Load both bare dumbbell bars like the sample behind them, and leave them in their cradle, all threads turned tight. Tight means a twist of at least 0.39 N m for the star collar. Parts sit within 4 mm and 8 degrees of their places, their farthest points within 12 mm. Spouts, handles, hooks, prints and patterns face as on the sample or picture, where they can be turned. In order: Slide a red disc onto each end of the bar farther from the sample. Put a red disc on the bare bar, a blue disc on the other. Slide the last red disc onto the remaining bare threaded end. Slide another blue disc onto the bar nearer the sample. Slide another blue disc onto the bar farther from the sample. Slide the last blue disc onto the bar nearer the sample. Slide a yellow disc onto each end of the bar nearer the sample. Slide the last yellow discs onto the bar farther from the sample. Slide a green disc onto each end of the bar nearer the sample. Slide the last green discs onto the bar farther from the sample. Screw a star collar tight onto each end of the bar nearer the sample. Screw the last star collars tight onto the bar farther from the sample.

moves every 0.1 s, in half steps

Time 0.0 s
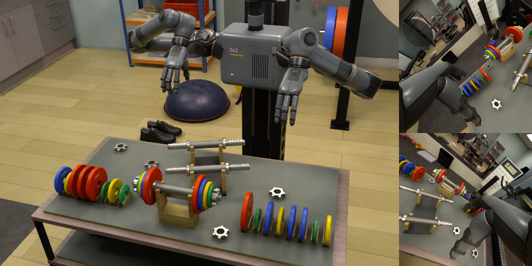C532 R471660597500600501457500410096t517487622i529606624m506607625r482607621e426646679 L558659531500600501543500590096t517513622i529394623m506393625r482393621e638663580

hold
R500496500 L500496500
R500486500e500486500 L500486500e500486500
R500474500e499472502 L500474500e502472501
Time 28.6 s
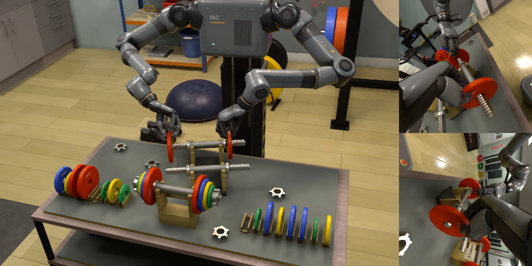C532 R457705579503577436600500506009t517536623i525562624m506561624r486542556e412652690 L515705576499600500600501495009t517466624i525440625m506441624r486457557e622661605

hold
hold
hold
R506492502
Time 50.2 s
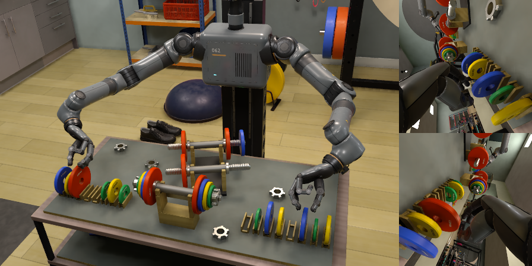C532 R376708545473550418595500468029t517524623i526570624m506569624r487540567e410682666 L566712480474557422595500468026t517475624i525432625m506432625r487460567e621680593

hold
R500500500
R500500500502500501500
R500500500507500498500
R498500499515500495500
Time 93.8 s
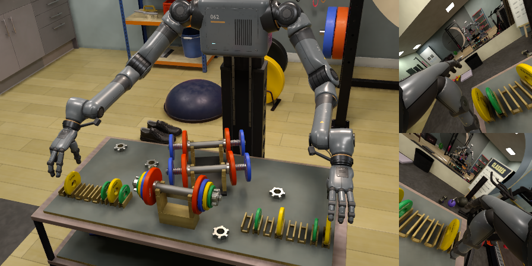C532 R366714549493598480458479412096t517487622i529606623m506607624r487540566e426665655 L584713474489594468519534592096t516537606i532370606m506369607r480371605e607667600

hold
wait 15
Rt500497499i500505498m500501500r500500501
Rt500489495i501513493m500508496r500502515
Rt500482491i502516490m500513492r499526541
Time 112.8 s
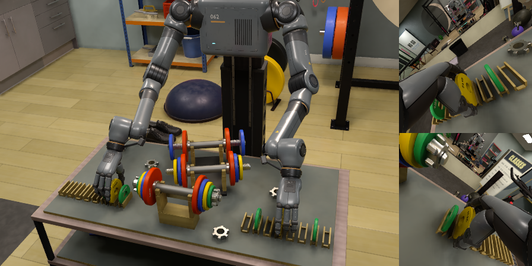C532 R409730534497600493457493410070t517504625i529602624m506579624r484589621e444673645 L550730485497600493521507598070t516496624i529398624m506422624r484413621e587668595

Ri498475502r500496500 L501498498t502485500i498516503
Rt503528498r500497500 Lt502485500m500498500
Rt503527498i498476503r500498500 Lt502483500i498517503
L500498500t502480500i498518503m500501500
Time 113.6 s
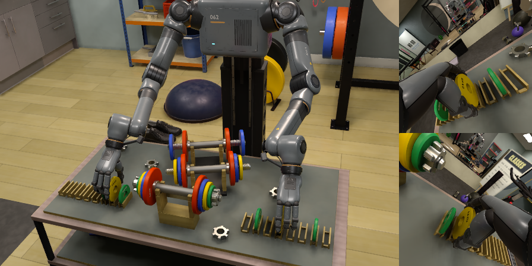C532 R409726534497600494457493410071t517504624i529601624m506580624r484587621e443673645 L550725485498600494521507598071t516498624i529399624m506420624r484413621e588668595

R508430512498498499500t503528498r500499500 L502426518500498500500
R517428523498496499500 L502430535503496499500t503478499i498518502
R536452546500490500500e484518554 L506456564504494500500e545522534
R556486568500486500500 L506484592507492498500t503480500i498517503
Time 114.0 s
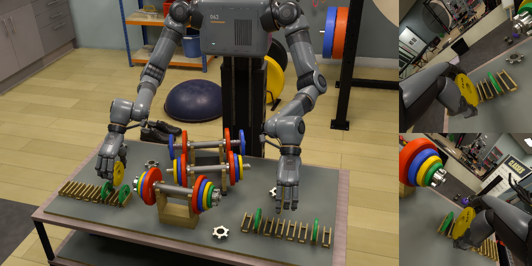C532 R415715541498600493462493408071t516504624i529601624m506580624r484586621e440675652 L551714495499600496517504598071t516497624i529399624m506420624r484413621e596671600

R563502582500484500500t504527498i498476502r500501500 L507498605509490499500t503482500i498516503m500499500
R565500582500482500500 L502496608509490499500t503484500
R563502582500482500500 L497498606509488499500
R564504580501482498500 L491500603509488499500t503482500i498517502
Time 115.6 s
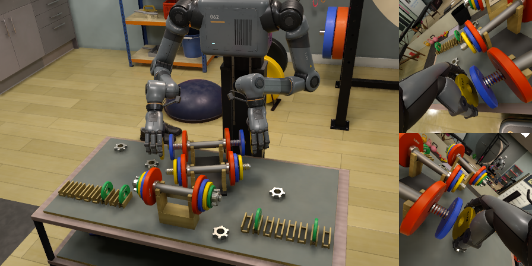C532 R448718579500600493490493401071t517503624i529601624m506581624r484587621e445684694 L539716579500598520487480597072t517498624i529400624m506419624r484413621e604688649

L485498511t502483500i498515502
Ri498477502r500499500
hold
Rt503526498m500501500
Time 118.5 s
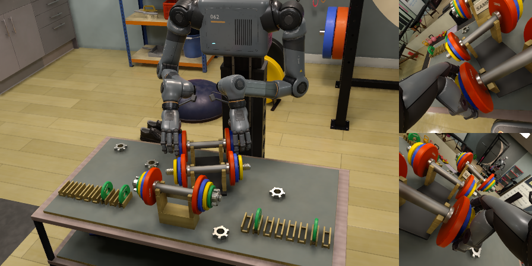C532 R463718579500600493490493401079t517500624i529604624m506585624r484590621e452687694 L522717580500598521486479597079t516501624i529396623m506415624r484410621e590691643

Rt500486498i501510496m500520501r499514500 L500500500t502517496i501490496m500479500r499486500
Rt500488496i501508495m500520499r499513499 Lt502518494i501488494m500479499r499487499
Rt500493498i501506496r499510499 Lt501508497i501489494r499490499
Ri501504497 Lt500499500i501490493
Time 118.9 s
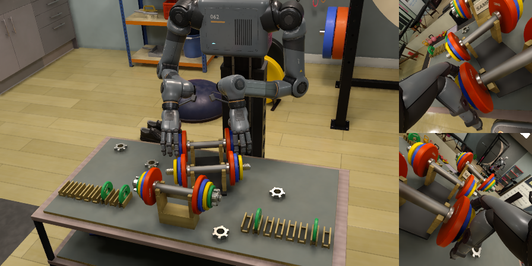C532 R463718579500600493490493401096t517486621i530611621m506607624r482606621e452687694 L522717580500598521486479597096t518519619i530386620m506392624r482394621e590691643

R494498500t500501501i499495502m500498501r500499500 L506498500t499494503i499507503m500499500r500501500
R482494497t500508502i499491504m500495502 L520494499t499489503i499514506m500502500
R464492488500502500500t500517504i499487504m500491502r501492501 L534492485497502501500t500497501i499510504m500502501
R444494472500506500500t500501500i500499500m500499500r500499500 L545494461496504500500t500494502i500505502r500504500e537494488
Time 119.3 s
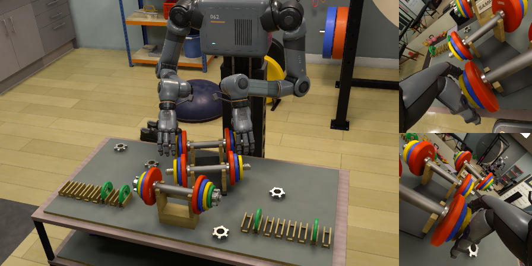C532 R459717578500600493489493401093t516492623i529601625m506603625r482604621e450686693 L526716579500598520487480597096t517510622i529397625m506393624r482395621e593691644

R430500454500510500500t500496499m500503499r500501500 L549498437493506502500t500495501i500502500m500501500r500500501
R419504442500514500500 L553502422490508503500t500492502i500502500m500502500r500499500
R414506438499516502500m500502500 L557504417489508502500t500501499i500498499
R414504440499516502500 L560502416489508502500t500506499i500495499
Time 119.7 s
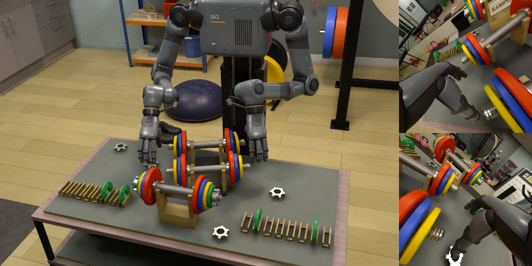C532 R442718567499600493479493402096t516489622i529604624m506606624r482605621e446685682 L538716563499599514492486599091t517505624i528400625m506395624r482395621e601688639

R414504440498516499500 L560502416489508502500
R414504440498516499500 L558502415487508501500
R414504440499516502500 L556502414487508500500e532480472
R413504437499516502500 L557502417489508500500e531480469
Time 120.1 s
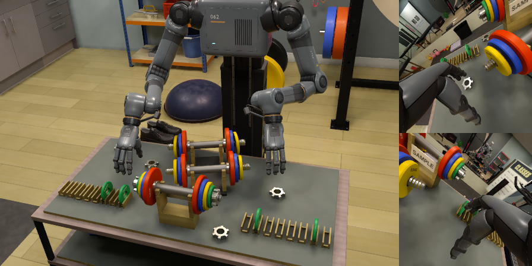C532 R423719554499600493468493406096t516488622i529604624m506606625r482605621e442681668 L551717544499600505499495600096t517511622i529395624m506395624r482395621e608685633

R414506438499516502500 L555504416489508502500e524482471
R416508440499516502500 L552504413489508502500e518482468
R428518447497514501500 L547502411489508502500e512480462
R448538457498510499500 L542502407489508502500
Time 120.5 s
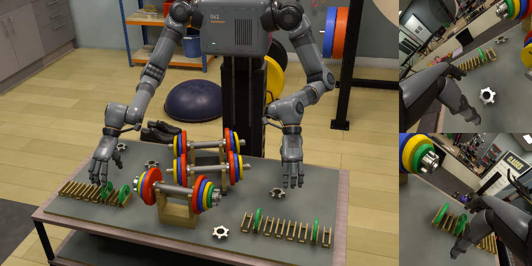C532 R405721541498600493457493410096t516488622i529604624m506606625r482605621e439674652 L562718524498600498505502600096t517511622i529395624m506395624r482395621e613680626

R470546472500506500500 L538504405487508501500
R489540485 L532504405487508501500
R498528493 L530504404489508502500
R501512498 L528504404489508502500
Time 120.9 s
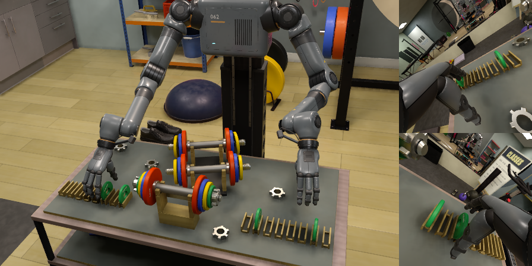C532 R401729537498600494455494411096t516488622i529604624m506606625r482605621e441671645 L570719503496599489512511599096t517511622i529395624m506395624r482395621e611675614

R500502500 L526506403489508502500
L525508405489508502500
L520520418489506502500
L512538440
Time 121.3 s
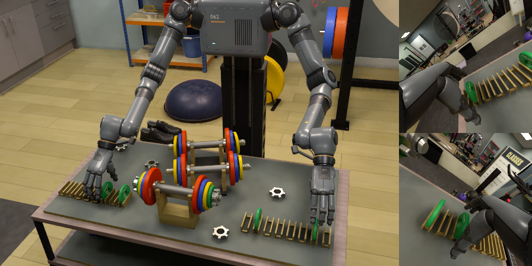C532 R401730537498600493455493411096t516488622i529604624m506606625r482605621e441671645 L575721482493598482517519597096t517511622i529395624m506395624r482395621e604668600

L503546465496502499500
L497540484498502499500
L496528494
hold
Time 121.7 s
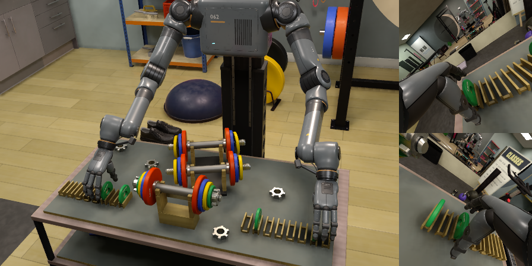C532 R401730537498600493455493411096t516488622i529604624m506606625r482605621e441671645 L576729477493598481518520596096t517511622i529395624m506395624r482395621e597665595

L499502502
hold
hold
R500506500t500508501i499491501m500494500r501494500 L499506502t500497501i499505501m500506500r501506500
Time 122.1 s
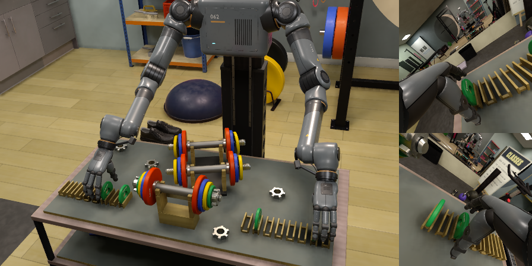C532 R401730537498600493455493411096t516488622i529604624m506606625r482605621e441671645 L576729477493598480518521596096t517511622i529395624m506395624r482395621e597666595

R500512500t500513501i499485501m500489500r501488500 L497510501t500492501i499511501m500512500r501512500
R502516501t500513501i499486500m500488500r501488500 L497512501t500491501i499512500m500513500r501512500
R502514501t501488496i499488500m500488500r501488500 L497510501t500489500i499511499m500513500r501512500
Rt501483495i500501500m500488500r501488500 L499508502t500489500i499511500m500512501r501512500
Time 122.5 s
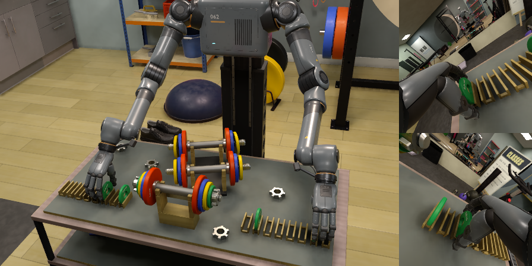C532 R401732536498600493455493411076t517498625i527590624m506592625r483591621e442671644 L575732477493598480518521596076t517501624i528408624m506410624r483409621e596666594

R500504504t500490498m500488500r501489500 Lt500489500i500498500m500511500r501511500
Rt500505502i500501500m500495500r500495500 Lt500489500m500505500r500505500
R499500502t500511503m500496500r500497500 Lt500496500m500503500r500503500
Rt500510501 Lt500501500i500503500m500501500
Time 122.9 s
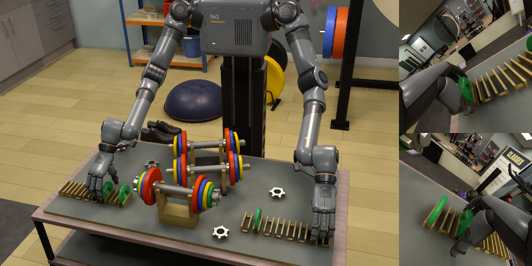C532 R401733537498600493455493411078t517492623i528592624m506582625r484581621e442672645 L575732477493598480518521596061t517490624i528406624m506419625r484419621e595666595

Rt500509500 Lt501488499i499513501m500504499
Rt500511500 Lt502471495i498521500m500508498
Rt500512500 Lt503459490i498526499m500511498
Ri500498500 Lt503462491
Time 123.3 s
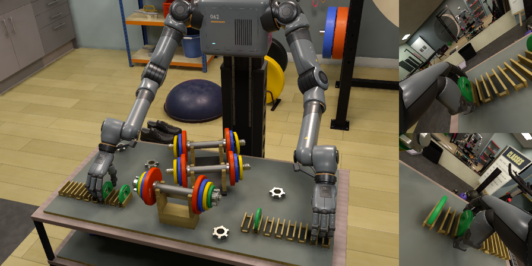C532 R401733537498600493455493411064t517506624i528592624m506580625r484580621e442671645 L575732477493598480518520596053t516486623i528407625m506427623r484420621e595666595

R500500500t500507501i499493501m500497500 Lt504465491i498528498m500507499r500504500
Rt501520499i499484501m500493499 Lt504473494i498524499m500502500
Rt502535494i498476499m500489497 Lt503481497i498520500m500498501
Rt503538492i498475498m500490497 Lt503489499i499516500m500495502
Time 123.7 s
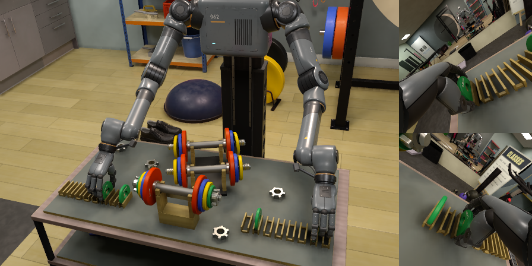C532 R401733537498600493455493411054t516512624i528591625m506573623r484580621e442671645 L575732477493598481518520596050t516486623i528406624m506432623r485423621e595666595

Rt504538490i498470496m500490498r500498500 Lt502493499i499514500m500495501
Rt504533492i498471497r501493500 Lt502494500i499512501m500496501
Rt504526494i498474498m500498500 Lt501494500i499510501
Rt504518497i498478499m500503501 Lt501490499i499511500
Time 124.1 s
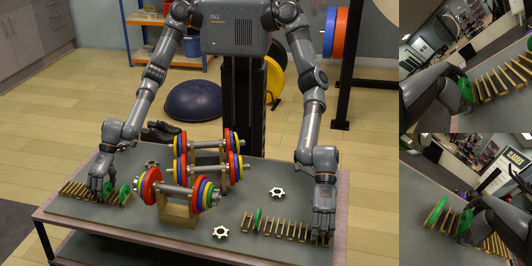C532 R401733537498600493455493411048t516514624i528592624m506564621r485575621e442672645 L575732477493598480518521596056t517490624i528408625m506427624r485423621e595666594

Rt503511499i498482500m500505502 Lt501483499i499513500m500501500
R500490500t503507500i499485500m500505502 L501492503t502476497i498517500m500504499
R500482500t502505500i499488501m500504502 L501482503
R500466500t502505500i499490500m500503501 L500464500t503479497m500502499
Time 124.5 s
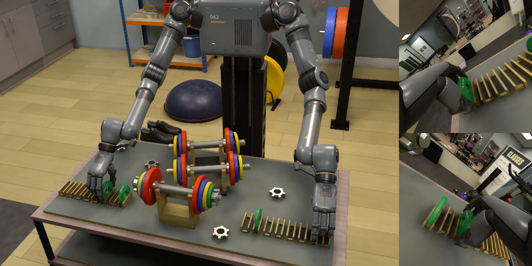C532 R401732537498600494455493411054t517509624i527590625m506570624r485573621e442672645 L575731477493598481518520596053t516488624i528408625m506429624r485423621e597666595

R501452503t501508499i499490500 L499448502t503482498i498516500m500499500
R516440504499496502500t501514499i499488500m500500499 L491440518500498500500t503484498i498515500
R533436504500492500500t501521498i499486500m500497499 L479446539502494501500t503485498
R560448506500488500500e493510523 L466464562504490500500t502486498i498514500m500499500
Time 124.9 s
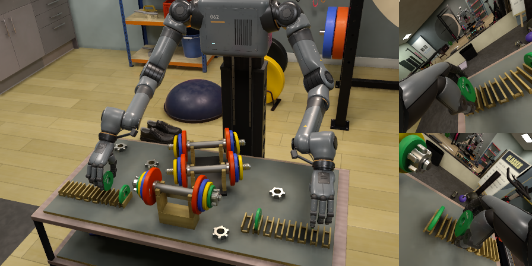C532 R404720537498600493457493410054t516509624i527589625m506570624r485573621e440672648 L573720481494598481516520597053t517488624i528408624m506429623r485423621e603669600

R583466508500482500500i499484499 L457484580504488500500
R595484508500478500500t503516498i498484499 L452496589504486500500e512540560
R600490508500478500500t504515499i499485499 L451498590504486500500
R600496508500480500500t504513499i499486500m500501500 L451498590507488498500
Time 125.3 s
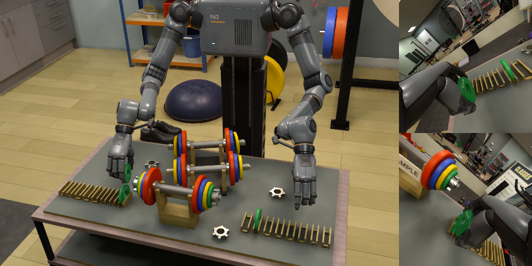C532 R424716538498600493471493404053t516510624i527590624m506569623r485573621e442676653 L563718499496599483506517598054t516488623i528408624m506428623r485423621e605677613

R598504507501480498500t503512499i499487500 L448500592507488498500
R592508507501480498500t502510499i499488500m500502500 L446498591506486500500t503485499i498515500
R581510507500480500500t501510500 L448498592506486500500
R561506504t501511500 L448498592507486498500
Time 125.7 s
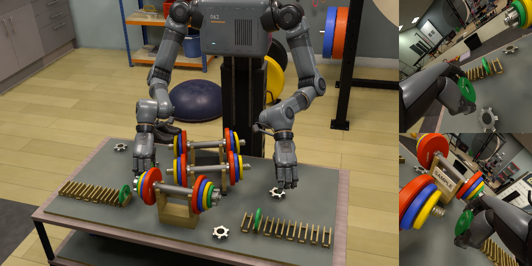C532 R444717539499600493486493401055t517509623i527589624m506570623r485573621e446680656 L553717519498599488495512599054t517489624i528408624m506428623r485423621e602684624

R538502501t501514499i499487500 L448500592507488498500
R519500501t502517499i499486500m500499500 L449500585507488498500t502483498
Rt502519498i499485500m500498500 L452500576507488498500e475514531
R499498502 L458498555504492500500e481508516
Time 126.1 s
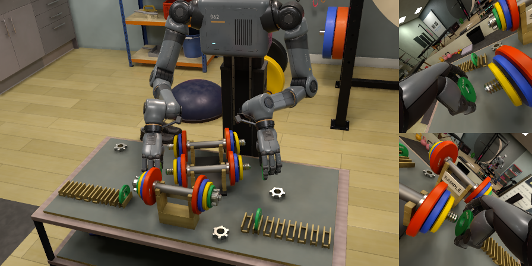C532 R449718540500600493487493401054t517510624i527590625m506570623r485573621e448681656 L542717538500600492486508599054t517488624i528408624m506428623r485423621e597688633

Rt502516499 L467500530
Rt502514499i498485500 L481500510
Rt502512499i499486499m500501500
Ri499487500
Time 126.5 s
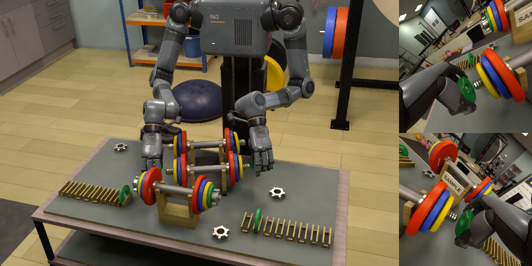C532 R449718540500600493487493401053t517510624i527590625m506569623r485573621e448681656 L538717541500600493484507598054t517488624i528408624m506428623r485423621e594689634

Rt502511500
Rt502511500i499489500m500501501 L499498502t503484498
R509498499 L490496503500498500500
R518498498500498500500t502515499i499488500 L482494502501498498500
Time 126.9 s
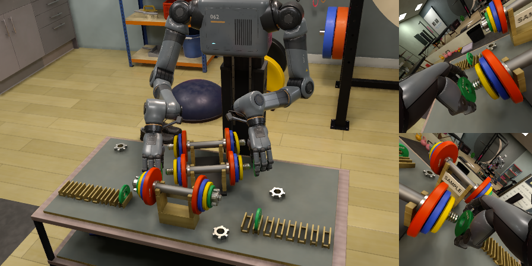C532 R451718539500600493487493401055t517509624i527589624m506570624r485573621e448681656 L536717542500600493484507598054t517488624i528408624m506428623r485423621e594689634

R522498498t502517499i499487500m500499500 L477496500
R523498500m500499499 L475498499
R527498502t502515499 L471498502
R533498502t502514499 L470498501
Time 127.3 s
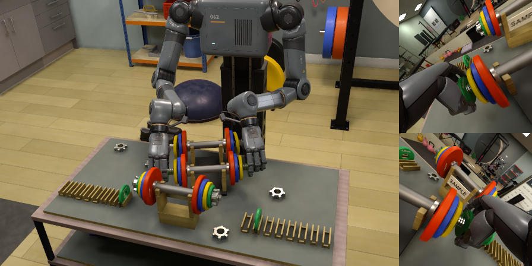C532 R456718539500600493488493401054t516510624i527590625m506569623r485573621e450681655 L531717541501600493484507598054t517488624i528408624m506428623r485423621e590689632

R533498502t503513499 L468496501e485498484
R527500502 L472498500e493496480
R515500501t502514499 L485498501e497496486
Rt502515499 L493498502
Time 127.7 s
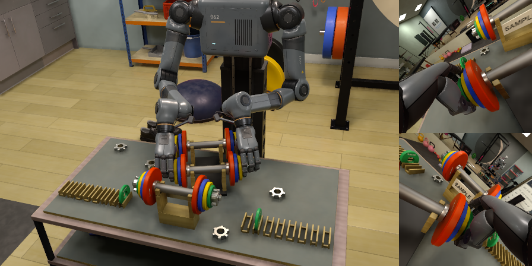C532 R461718539500600493488493401054t517509624i527589625m506570623r485573621e453682655 L526717541501600493483507598055t517488624i528408624m506426624r485423621e587688628

R502498501t502517499i498486500m500499500 Lt502483498i498516500m500502500
Lt502482498
Rt503517499 Lm500503499
Rt504516499
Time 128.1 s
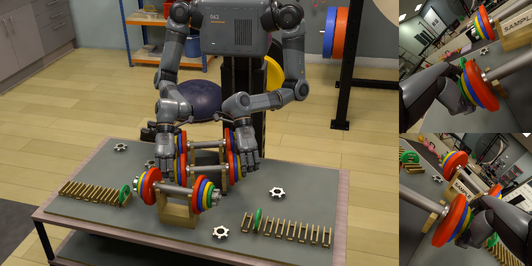C532 R461718539500600493488493401054t516509624i527589625m506570624r485573621e453682655 L526717541501600493484507598054t517488624i528408624m506427624r485423621e587688628

Lt503483498i498515500
hold
Rt502510500i499492500 L499500502t502490499i499509500m500501500
R504500501t500502500i500499500m500499500 Lt500498500i500502500m500501500
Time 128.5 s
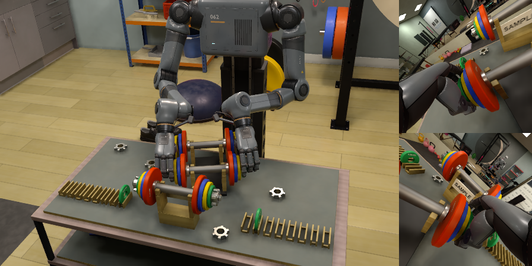C532 R461718539500600493488493401055t516509624i527589625m506570624r485573621e453682655 L526717541501600493484507598055t517489623i528408624m506427624r485423621e587688628

Rt500499500i500501500m500501500r500501500 Lt500501500i500499500m500499500r500499500
Rt500499500i500501500m500502500r500502500 Lt500501500i500499500m500498500r500498500
Rt501498500i500502500m500503500r500503500 Lt500502500i500498500m500497500r500497500
Rt501498500i500503500m500503500r500503500 Lt500502500i500498500m500497500r500497500
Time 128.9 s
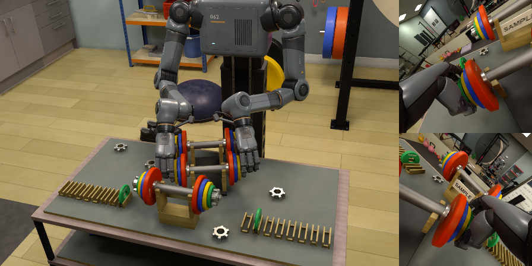C532 R461718539500600493488493401059t516507624i528592625m506573624r485576621e453682655 L526717541501600493484507598060t517491624i528405624m506424624r485421621e587688628

Rt501493500i501508500m500511500r499510500 L500500500t500508500i501494500m500489500r499490500
Rt502487499i501510500m500521501r498518500 L500500500t500512500i501491500m500481501r498483500
Rt502482498i501511499m500524501r498518500 Lt500514500i501489498m500479501r499484500
Rr499514500 Li501494499r499488500
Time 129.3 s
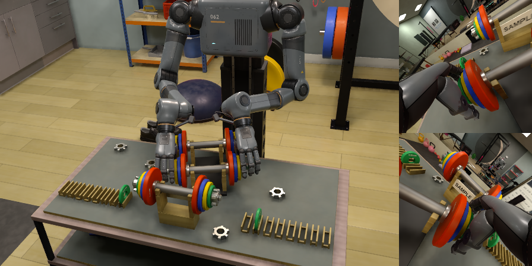C532 R461718539500600493488493401093t517491623i529605624m506596625r483595621e453682655 L526717541501600493484507598090t516505624i529394624m506403625r483404621e587688628

Rt500497500i500501499r499508500 Li500499500
R496498500t499501501i500501500m500505500r499507500 L504498500t500504499i500496498m500494500r499493500
R485494501t499500500i500503499m500506500r499506500 L515494499t500504499i500498499m500494500
R469492503500502500500t500499500i500502500 L525494490i500499500
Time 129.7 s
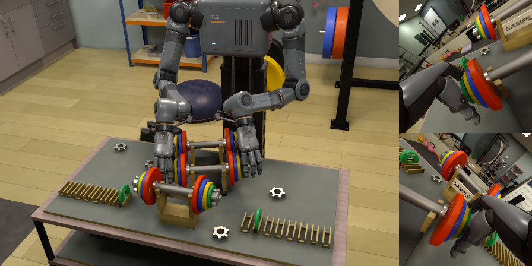C532 R459718540500600493488493401096t517489622i529607623m506604625r482604621e452682655 L528716541501600493484507598096t516510623i529394624m506396625r482396621e588688628

R452492509500508500500i500499501 L534496468500506500500i500499500
R433496513500514500500i500497501 L540498445500512500500i500501501r500499500
R417502505500520500500 L543502426500516500500
R407508491500522500500 L541504413500518500500
